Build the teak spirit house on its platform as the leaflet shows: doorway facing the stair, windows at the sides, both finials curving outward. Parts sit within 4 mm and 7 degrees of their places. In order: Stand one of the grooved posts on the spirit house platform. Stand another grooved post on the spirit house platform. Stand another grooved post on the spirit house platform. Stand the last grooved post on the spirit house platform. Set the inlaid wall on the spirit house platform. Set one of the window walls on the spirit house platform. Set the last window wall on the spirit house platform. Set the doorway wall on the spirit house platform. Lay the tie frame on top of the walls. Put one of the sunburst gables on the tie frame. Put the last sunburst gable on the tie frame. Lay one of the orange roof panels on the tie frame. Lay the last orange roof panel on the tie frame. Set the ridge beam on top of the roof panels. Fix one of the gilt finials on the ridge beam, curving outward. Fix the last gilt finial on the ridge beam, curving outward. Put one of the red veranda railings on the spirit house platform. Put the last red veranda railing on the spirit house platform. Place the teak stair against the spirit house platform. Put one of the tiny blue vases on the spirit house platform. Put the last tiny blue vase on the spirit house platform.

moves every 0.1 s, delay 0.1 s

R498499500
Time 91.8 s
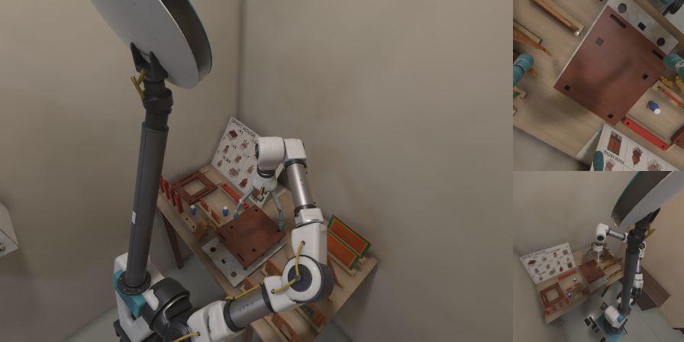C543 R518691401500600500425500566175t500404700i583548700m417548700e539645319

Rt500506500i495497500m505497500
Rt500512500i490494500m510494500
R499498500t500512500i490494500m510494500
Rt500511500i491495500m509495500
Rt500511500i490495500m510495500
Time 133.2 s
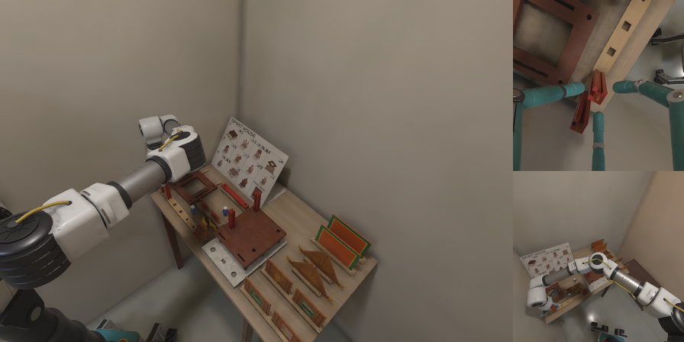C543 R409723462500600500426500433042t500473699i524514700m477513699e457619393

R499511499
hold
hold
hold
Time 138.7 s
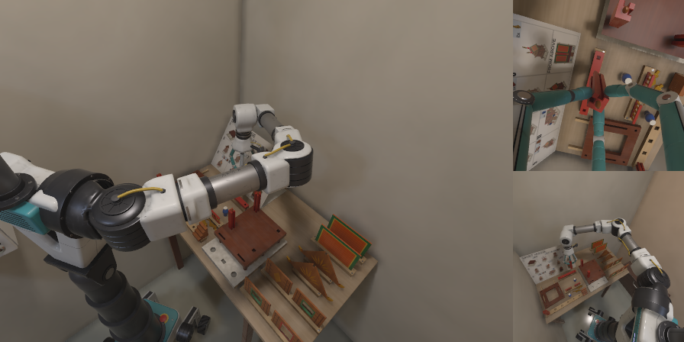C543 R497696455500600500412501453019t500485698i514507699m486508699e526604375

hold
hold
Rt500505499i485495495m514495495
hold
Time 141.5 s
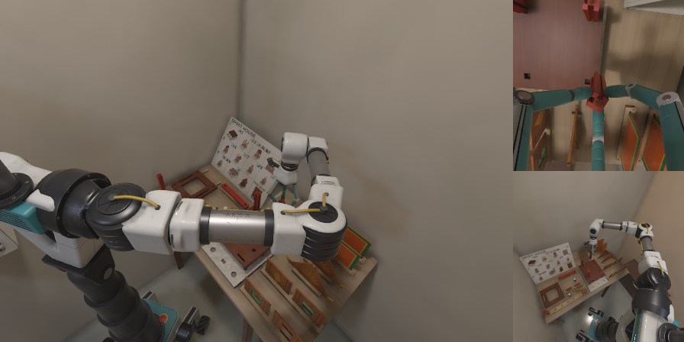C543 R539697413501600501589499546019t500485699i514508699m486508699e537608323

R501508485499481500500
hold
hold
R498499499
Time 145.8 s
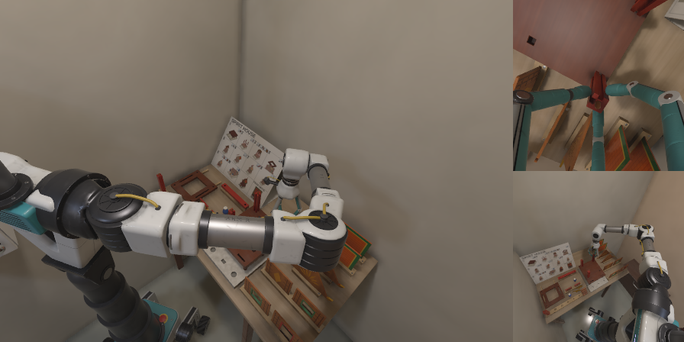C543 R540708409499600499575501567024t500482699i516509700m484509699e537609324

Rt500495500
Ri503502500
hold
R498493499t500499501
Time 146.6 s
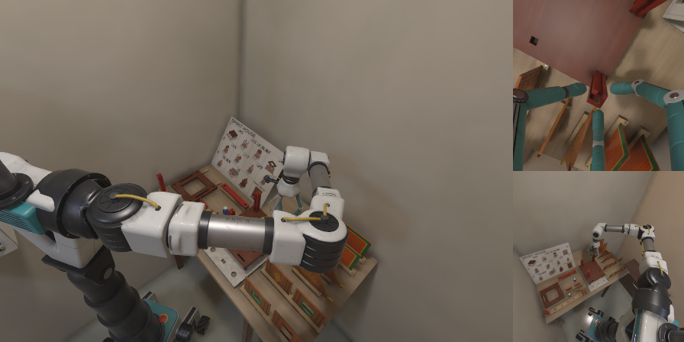C543 R540703409499600499575501567036t500476700i521512700m479512699e537609323

R499486499
hold
R499497499
hold
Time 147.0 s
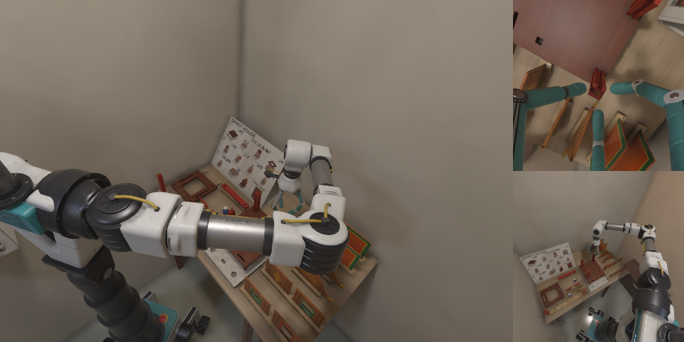C543 R540699409499600499575501567036t500476700i521512700m479512699e537608322

hold
R491489502500505500500t500497500i503502500m497502500
R482479506500510500500
R466475512501520501500
R452478518501529502500
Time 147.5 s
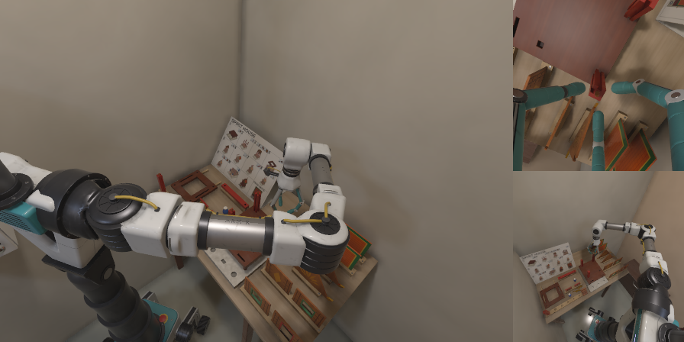C543 R535694411499600500581501559042t500473700i524514700m476514699e537608323

R442485522501536502500
R437491524501539503500
R435496525501540503500
R435499525501541504500
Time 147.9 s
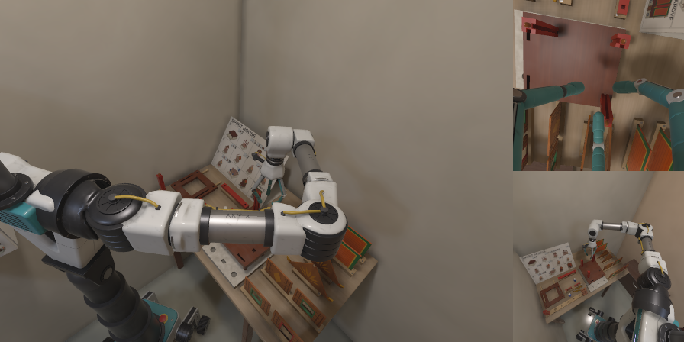C543 R516691420497600502598503520042t500473700i524514700m476514699e537607332

R435501524501541504500
R435502524501541505500
R435502524501541505500
R435503524500541505500
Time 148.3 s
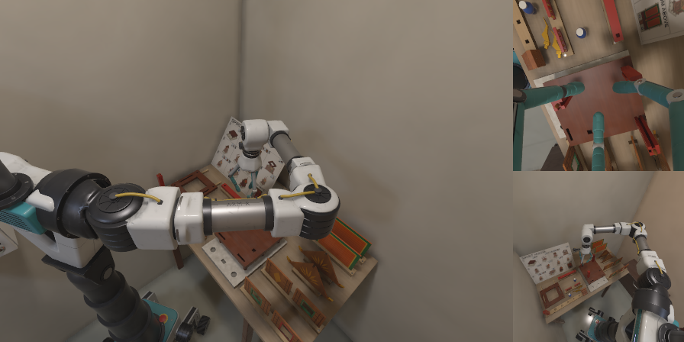C543 R495692429494600505596507474042t500473700i524514700m476514699e536608346

R436505524500541505500
R436506524500540505500
R436507525500540506500
R436508524499540506500
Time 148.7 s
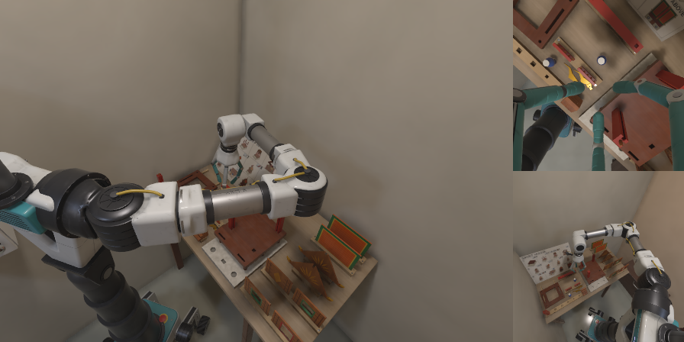C543 R477693438492599508577511438042t500473700i524514700m476514699e532610362

R436509524499540507500e477486550
R436510524499540507500e474484549
R437511524499540507500
R437513523498540507500
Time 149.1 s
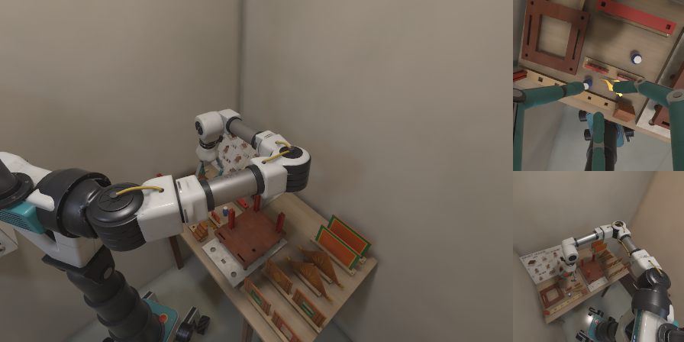C543 R456697447489599511541515410042t500473700i524514700m476514699e523607380

R437514523498539507500
R438515524497539507500
R437515524497539508500
R437515524497539508500e460515538
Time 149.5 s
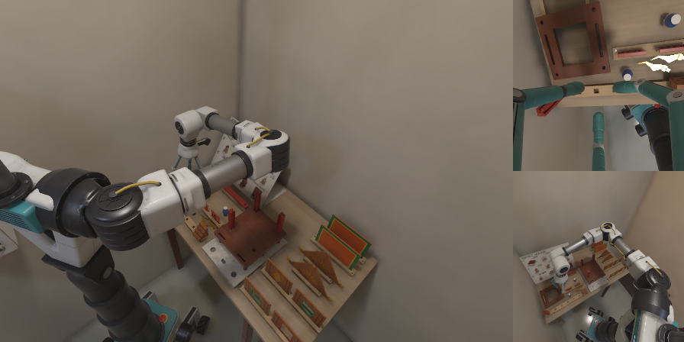C543 R436702456487598513496513401042t500473700i524514700m476514699e511611395

R437516524498538508500e458513536
R438516523497538508500
R438517523497538509500
R442518522497536509500
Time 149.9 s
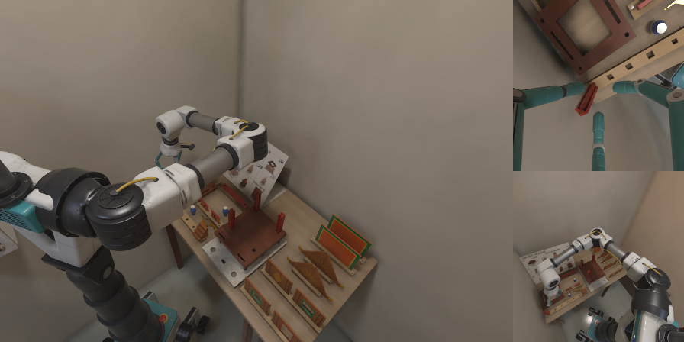C543 R413708467484597517448506415042t500473700i524514700m476514699e496616408

R454519517498529507500
R468519511499519505500
R482513505500510503500
hold
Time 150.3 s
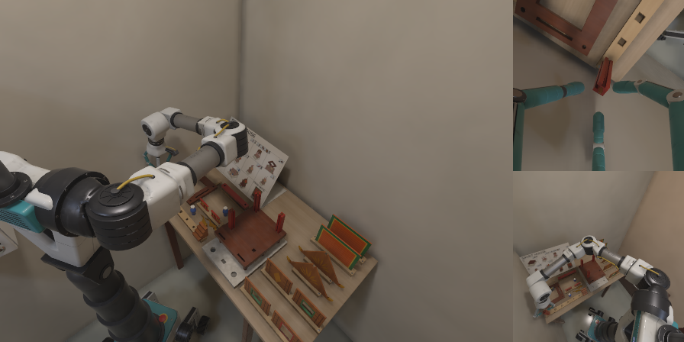C543 R401714472483597519428501431042t500473700i524514700m476514699e486622414

R498501500500502500500
hold
R499499499500500500500
hold
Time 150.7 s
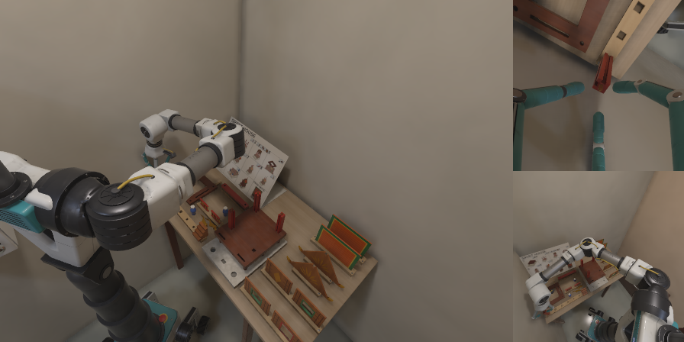C543 R400715472483597519426500433042t500473700i524514700m476514699e486622414

R499503499
R499509499
R499517499
R498521498
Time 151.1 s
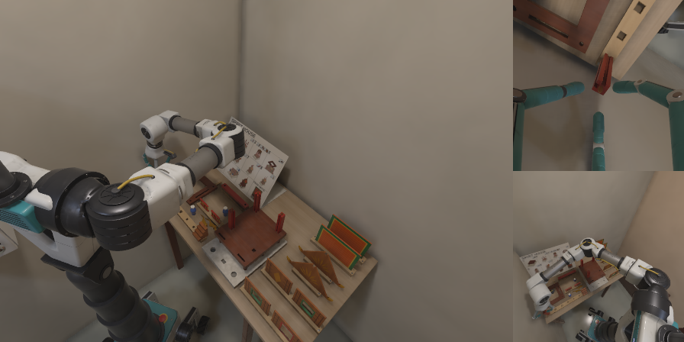C543 R400718472482597519426500433042t500473700i524514700m476514699e486624414

R498522498
R499520499
R499516499
hold
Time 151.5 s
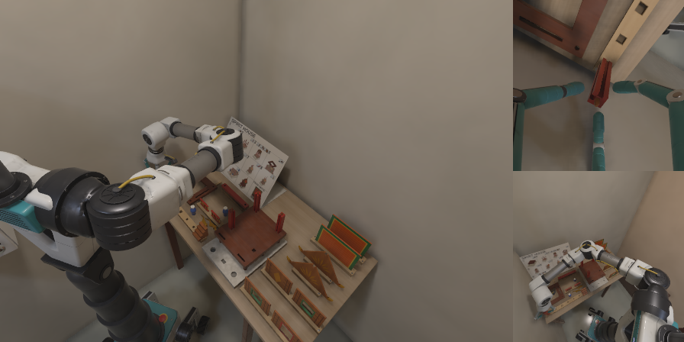C543 R400725472482597519426500432042t500473700i524514700m476514699e485628413

hold
hold
hold
Rt500506500i495497500m504497500
hold
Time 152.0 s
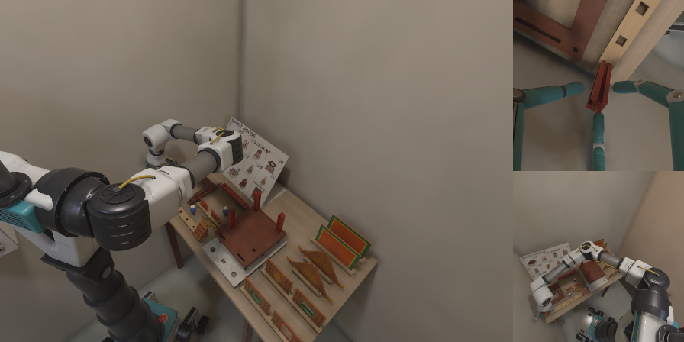C543 R400726472482597519426500432041t500474700i523513700m477513699e484628413

Rt500506500m504497500
Rt500506500i495497500m504498500
Rt500506500i495497500m504498500
Rt500506500m504498500
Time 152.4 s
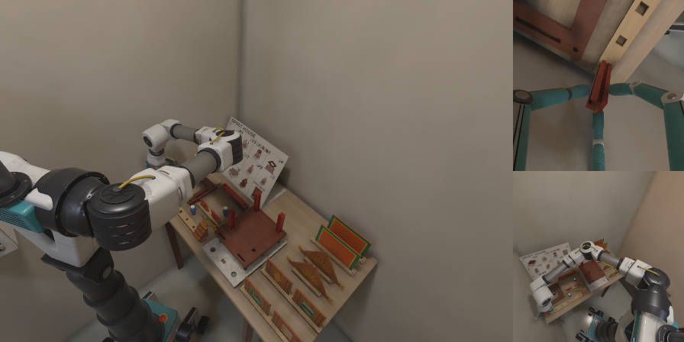C543 R400726472482597519426500432025t500483700i516509700m482510699e484628413

Rt500506500i495497500m504498500
Rt500502499i498499499m501499499
Rt500505498i493496497m507496498
Rt500508496i488493495m512493495
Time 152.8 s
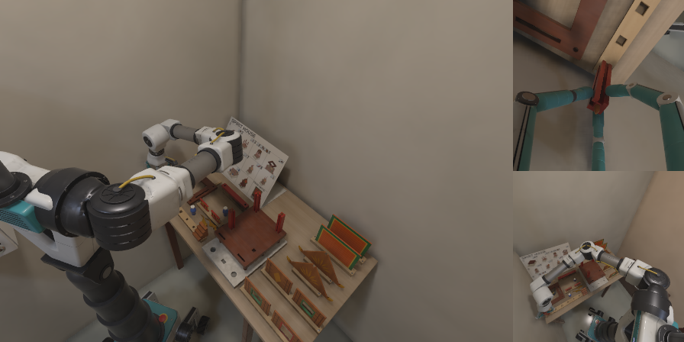C543 R400726472482597519426500432021t500486699i515508699m483509699e484628413

R499495500t500509497i487493495m514493495
R499488500
R501480499t500507498m513495496
R502474496500499500500i487494496
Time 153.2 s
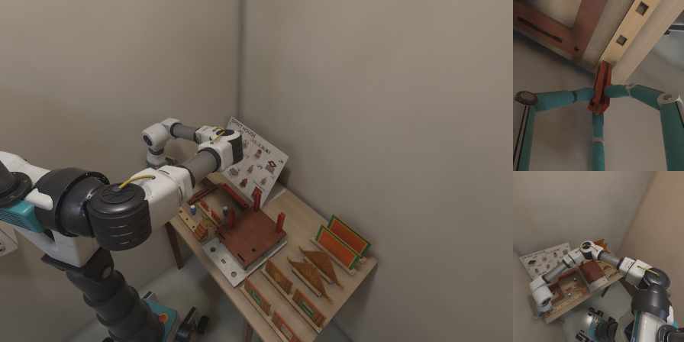C543 R400723472483597519426500432017t500488698i514508699m485508699e485627413

R509469487500495499500
R519467473500490498500e528476489
R529467460499485496500
R536470451499482496500
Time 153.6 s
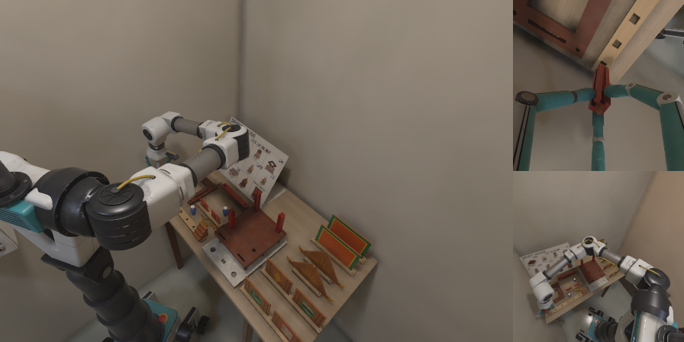C543 R405713465483597518433502426017t500488698i514507699m485508699e493620410

R539473446498480496500
R540475445499480496500i486495496m513496496
R540477444498479496500
R540478444498479496500
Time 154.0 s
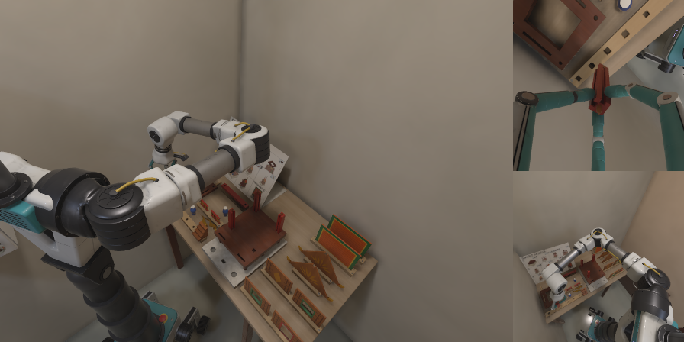C543 R418705446483598513451504413017t500489698i514508699m485508699e508613399

R541479445498479497500e541485456
R543480447498479497500e540485452
R545482448498478497500t500505499i485496495e541486446
R548485450498478497500e540491440
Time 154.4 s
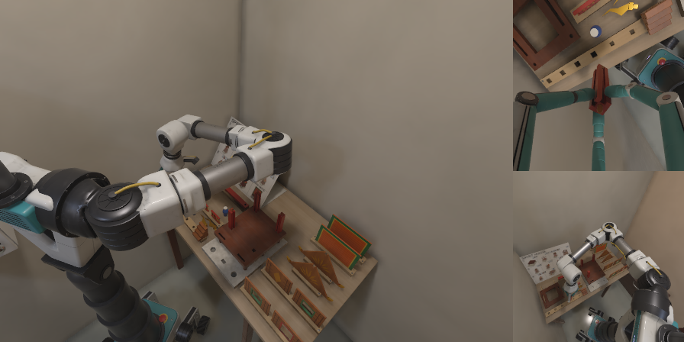C543 R433698428484598508474504403017t500489698i514508699m485509699e521608383

R552487453498477498500e538494434
R555490457498477498500e535497429
R558492460498477498500e531499425
R560495463498477499500e525501424
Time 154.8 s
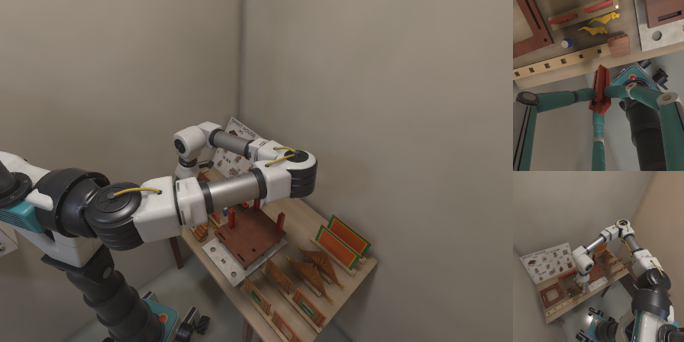C543 R451695412485599502500502400017t500489699i513508699m485509699e532606360

R562498467498477499500e519503424
R563500471498477499500e514503428
R565502474498478499500
R566504477498478499500t500504499m514497496
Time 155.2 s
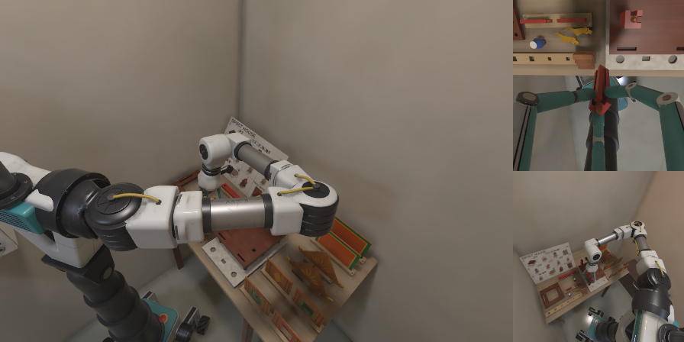C543 R472695401485599497526500403017t500489699i513508699m485509699e537607336

R567505478498478500500
R567506478498478500500
R567506478498478501500
R567507478498478501500i486496495
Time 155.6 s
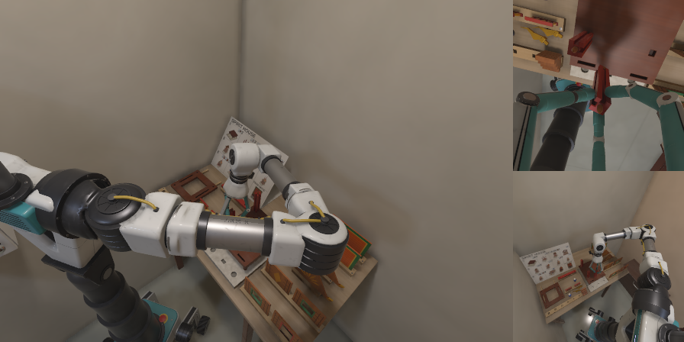C543 R495697393486599491549499413017t500489699i514508699m485509699e536609318

R559508481498480501500
R545511485498485500500t500503499
R528510490499490500500
Ri485496495
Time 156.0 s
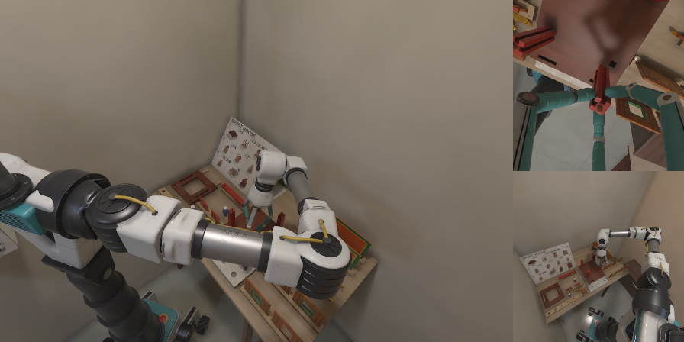C543 R512701386486598486565498424017t500489699i514508699m485509699e535609311

R504502497500498499500
hold
hold
hold
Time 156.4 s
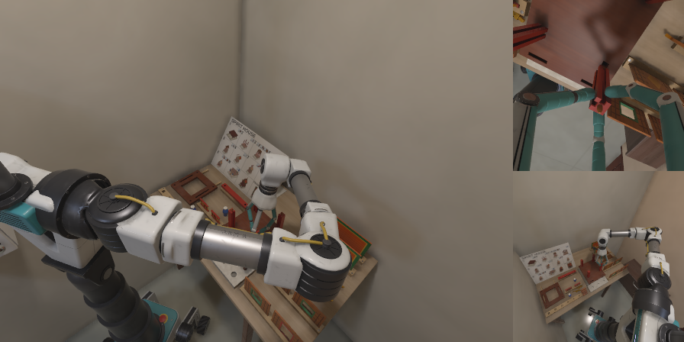C543 R513701386487598486566498425017t500489699i514508699m485509699e535609310

R498499500501499498500i485497495
R499500500501497496500
R499503500
R499505499501498497500t500502499
hold
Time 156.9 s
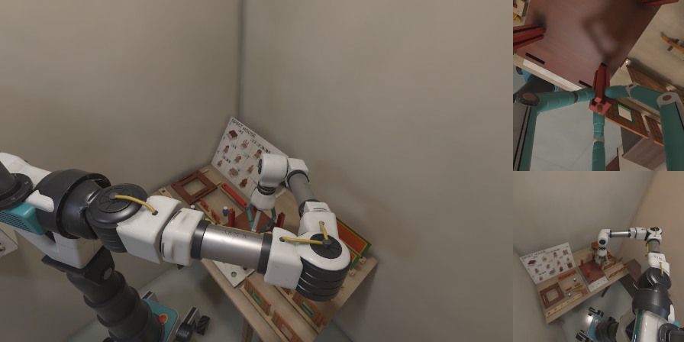C543 R513702386491599486568496427017t500489699i514509699m485509699e535609311

Ri485496495
R498499499
hold
hold
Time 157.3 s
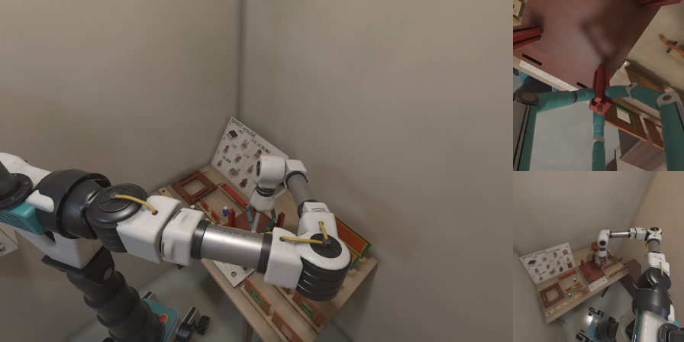C543 R513703386492599487568496427017t500489699i514509699m485509699e535609311

R498500499
R498502499
R498503499499499500500
R498504499
R498505500
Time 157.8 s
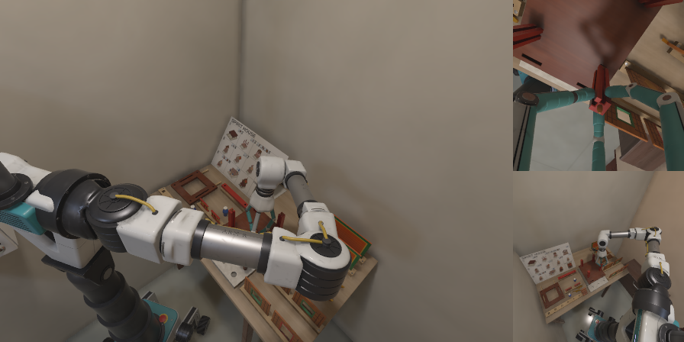C543 R513704386492599486569496427017t500489699i514509699m485509699e535609312

R499505499
R499505499
R499504499
R499505499
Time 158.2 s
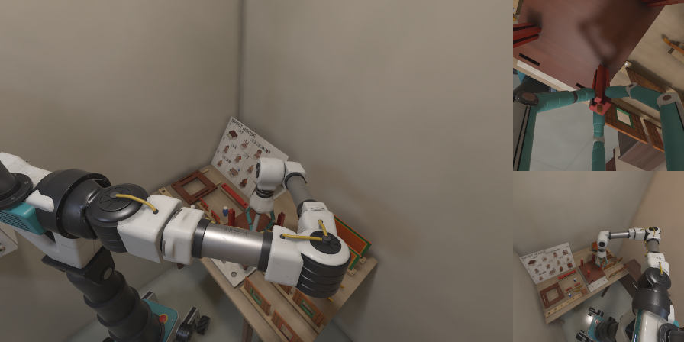C543 R513706386492599486569495428017t500489699i514509699m485509699e535610312

R499505500
R498504499
hold
R499499499
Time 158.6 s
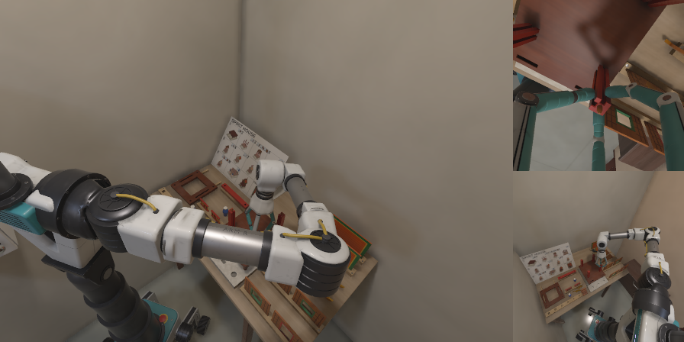C543 R513708386492599486569495428017t500489699i513509699m485509699e535610313

R499498499
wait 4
Ri488497496m511498497
Rt500501500i495499499m504499499
Rt500499500i501500500m499500500
Ri501501500m499501500
Rt500498500i501501500m499501500
Rt500497500i501501500m498501500
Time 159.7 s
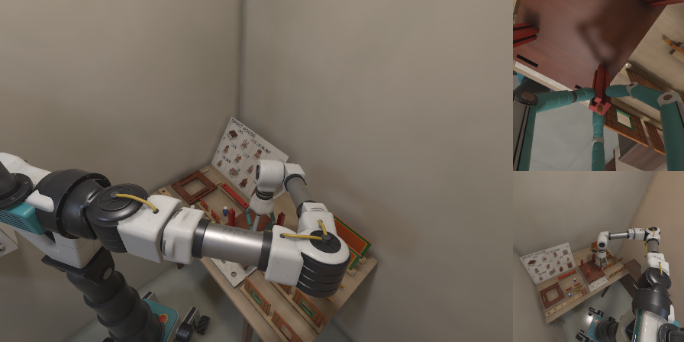C543 R513708386492599486569495428020t500488699i515509700m483510699e535610312

Rt500493500i504503500m496503500
Rt500490500i506503500m494503500
Rm496502500
Rt500495501m499500500
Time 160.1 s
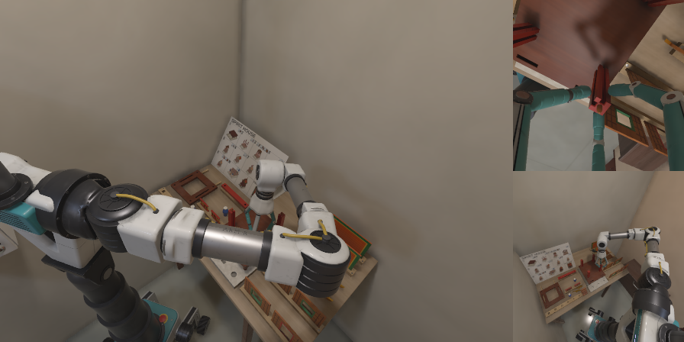C543 R513708386492599486569495428034t500479699i520512700m479513699e535610312

R498498500
R498490499
R498481499
R499475499
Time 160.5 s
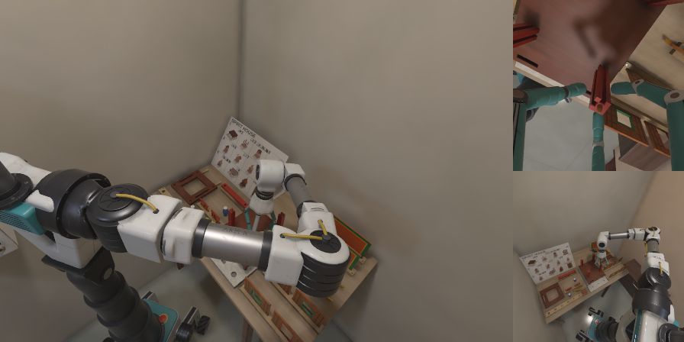C543 R513705386492599486569495428037t500475700i521513700m478512699e535610312

R499474499
R498481499
R498489500
hold
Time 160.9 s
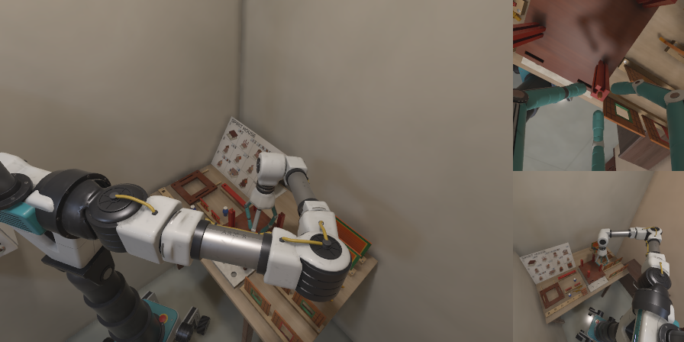C543 R513699385492599486569495427037t500475700i521513700m479512699e535609310

hold
hold
R503488495501508498500t500503500i498498500m502499500
R508480489501519496500t500504499i496497499m504498499
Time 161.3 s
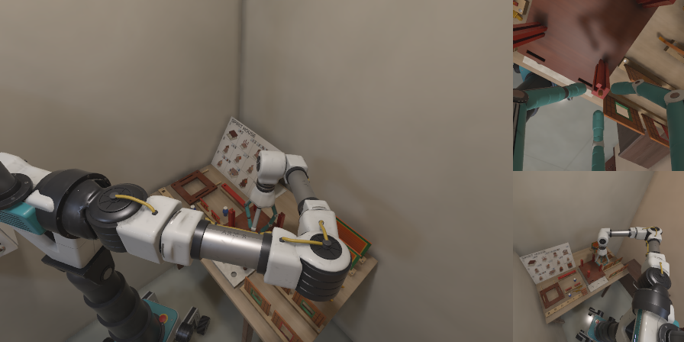C543 R513699386492599486569495427037t500476700i521513700m479512699e535609310

R517479481501534494500t500508498i490494497m509495498
R523487473501548492500t500501500i498499500m501499500
R528500470501556492500i501501501
R530513468502560492500
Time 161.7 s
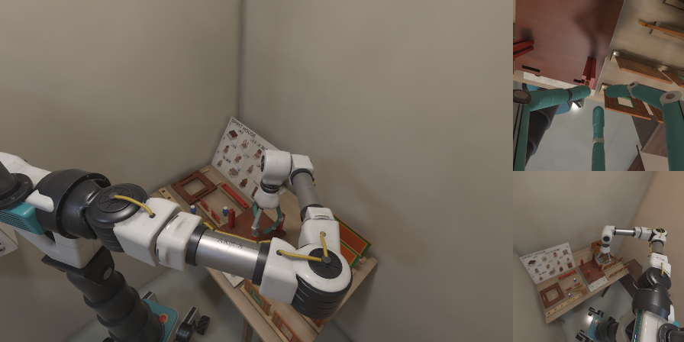C543 R519693380494599490534493406024t500481699i515509698m484509698e531608297

R531528468503560492500
R530540468503560493500
R529550470503558494500
R526553472503553495500
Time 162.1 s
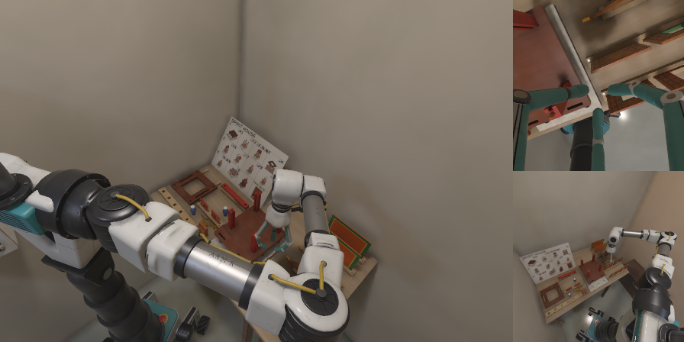C543 R530703369497600496465495406029t500479699i518510700m481510699e526607286

R520549478503540496500
R512539485503526498500
R506524492502514499500
hold
